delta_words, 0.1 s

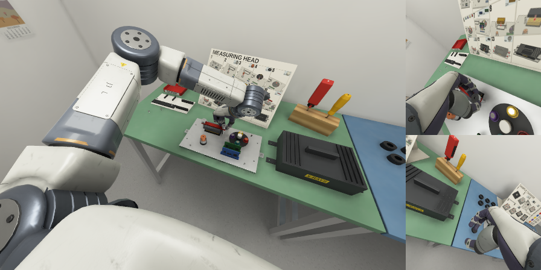R 554 318 62, -1 100 0, 57 0 82, 28, tips 15 26 125, 24 68 125, 7 68 125, -10 40 66, -21 40 60. L 98 434 435, 0 100 0, 55 0 -84, 16, tips 16 -31 124, 23 -62 125, 6 -62 125, -10 -40 60, -21 -40 54. Base. Head 23 49. Camera 506, 0 76 66, 100 0 0

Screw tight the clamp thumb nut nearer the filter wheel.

R right 0 tipaway 0 open 1t500500500i500500500m500500500l500500500 L up 1 away 1 cw 28 close 15t500485495i499506498m500507497r500499498l500499498 B500500500 E499500
